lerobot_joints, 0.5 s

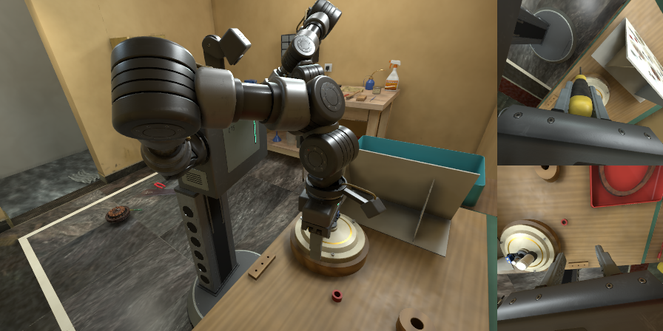R joints 135 33 -126 111 -69 31 -18, 490 -273 247, 1 0 -100, 0 -100 0, 56. L joints 146 12 -105 129 -50 40 144, 329 70 301, 0 0 -100, 94 34 0, 29. Torso joints 689. Base. Camera 573 -641 634, -49 73 -48, 85 52 -7
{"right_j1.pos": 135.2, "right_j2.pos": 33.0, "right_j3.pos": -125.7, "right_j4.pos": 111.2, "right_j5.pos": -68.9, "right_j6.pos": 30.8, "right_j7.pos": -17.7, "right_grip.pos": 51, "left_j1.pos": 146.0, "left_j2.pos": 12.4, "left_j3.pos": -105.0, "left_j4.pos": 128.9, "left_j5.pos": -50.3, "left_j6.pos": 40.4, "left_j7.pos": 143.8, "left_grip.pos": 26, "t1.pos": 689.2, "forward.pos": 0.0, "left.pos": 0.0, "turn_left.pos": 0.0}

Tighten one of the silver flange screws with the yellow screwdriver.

{"right_j1.pos": 135.3, "right_j2.pos": 33.0, "right_j3.pos": -125.6, "right_j4.pos": 111.4, "right_j5.pos": -68.9, "right_j6.pos": 30.7, "right_j7.pos": -17.5, "right_grip.pos": 51, "left_j1.pos": 146.1, "left_j2.pos": 12.5, "left_j3.pos": -105.0, "left_j4.pos": 129.0, "left_j5.pos": -50.3, "left_j6.pos": 40.5, "left_j7.pos": 143.9, "left_grip.pos": 0, "t1.pos": 689.3, "forward.pos": 0.0, "left.pos": 0.0, "turn_left.pos": -16.1}
